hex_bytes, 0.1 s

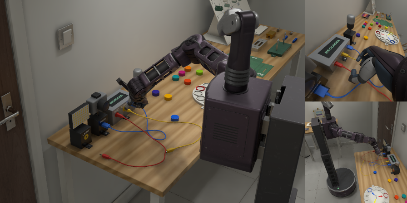R -77 1013 1608, -44 88 16, 55 13 82, 16, tips 14 19 90, 14 60 92, 5 36 62, -8 34 55, -18 33 50. Base. Camera 1128, 1 52 85, 100 -2 0

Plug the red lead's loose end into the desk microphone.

7B67287F38237EC7C0CC3800800800800800800800800800800800800800800800800800800
